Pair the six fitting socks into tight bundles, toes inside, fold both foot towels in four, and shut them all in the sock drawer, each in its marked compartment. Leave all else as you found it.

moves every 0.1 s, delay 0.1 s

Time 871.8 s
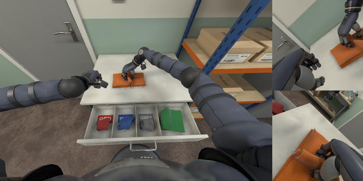C552 R487624375498600501401498488026t515523625i521564626m504564625r488559622l472556609e563571322 L447600341498595531506531405027t515474624i521433625m504432625r488432622l472431609e374557272 E495552

Rt500508499i500494499m500495500r500495500l500495500
Rt500509499i500493499m500495500r500494500l500496500
Rt500509499i500494500m500495500r500494500
Rt501503499i500495500m500495500r500494500
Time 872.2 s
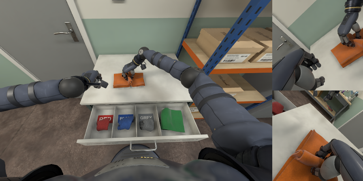C552 R487624375498600501401498488014t514528625i521557626m504558625r487553622l472550609e563571322 L447600341498595531506531405027t515474624i521433625m504432625r488432622l472431609e374557272 E495552

Ri500493499m500495500r500495499
Ri500492499m500494500
Rm500494500
R502505500i500499499m500494499
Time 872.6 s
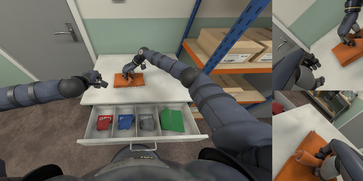C552 R487624375498600501401498487011t515526625i522552626m504553626r487548622l472549609e563571322 L447600341498595531506531405027t515474624i521433625m504432625r488432622l472431609e374557272 E495552

Rt500506499i499498499m500498499r500499500
Rt502520495i499490496m500496497
Rt503533489i498483493m501492496
Rt505540482i498478489m501489494
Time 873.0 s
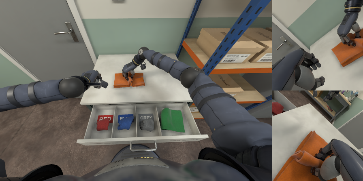C552 R487624375498600501401498487008t515528625i522551626m504552626r487547622l472549609e562571322 L447600341498595531506531405027t515474624i521433625m504432625r488432622l472431609e374557272 E495552

R502506500i496479490
Rt504538483m501488494
R501505500t505538483i497478490
Ri497478489m502487494
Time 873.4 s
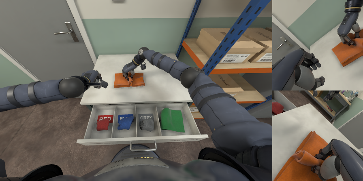C552 R487624375498600501401498487005t515531624i521550626m503552626r487547622l472549609e562571322 L447600341498595531506531405027t515474624i521433625m504432625r488432622l472431609e374557272 E495552

Rt505539482i497477489
Rt505540482m501486494
hold
hold
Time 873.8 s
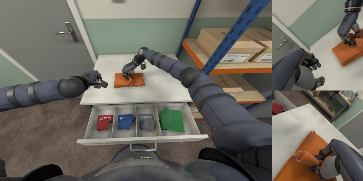C552 R487624375498600501401498488005t516530625i521549625m507551626r487547622l472549609e562571322 L447600341498595531506531405027t515474624i521433625m504432625r488432622l472431609e374557272 E495552

hold
R502505499
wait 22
R501502500
R501498500
R501494500
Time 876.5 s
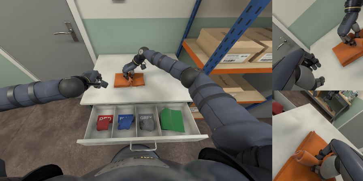C552 R487624375498600500401498488005t516530625i521549625m508550626r487547622l472549609e563571322 L447600341498595531506531405027t515474624i521433625m504432625r488432622l472431609e374557272 E495552

R501490500
R500488500500500499500
R500488499
R500488499
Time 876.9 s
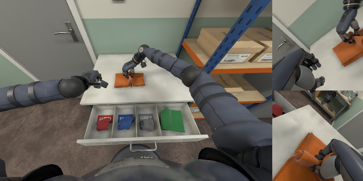C552 R487619375499600500401499488005t516530625i521549625m508550626r487547622l472549609e563568322 L447600341498595531506531405027t515474624i521433625m504432625r488432622l472431609e374557272 E495552

R500487500499500499500
R500486500
R499486500
R500487500
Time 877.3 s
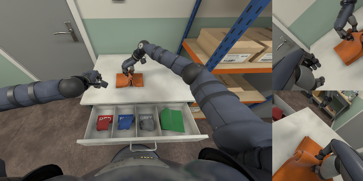C552 R487614375500600500401500488005t516530625i521549625m508550626r487547622l472549609e563565323 L447600341498595531506531405027t515474624i521433625m504432625r488432622l472431609e374557272 E495552

R500486500
R500486500500501499500
R500486499
R501486499500501499500
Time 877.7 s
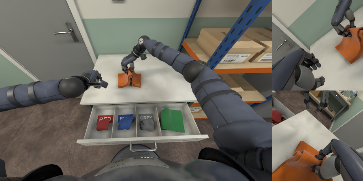C552 R487608375501600500401501489005t516530625i521549625m508550626r487547622l472549609e563562323 L447600340498595531506531405027t515474624i521433625m504432625r488432622l472431609e374557272 E495552

R502486499500501499500
R502486499e503488501
R502487498500501499500e502489502
R502487498
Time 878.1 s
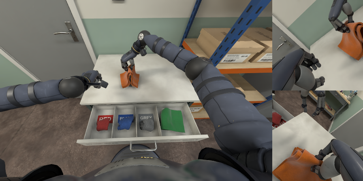C552 R488601374502600500401502490005t516530625i521549625m508550626r487547622l472549609e564558323 L447600340498595531506531405027t515474624i521433625m504432625r488432622l472431609e374556272 E495552

R502487498t504541481
R502487498
R502488498500501499500
R502489498
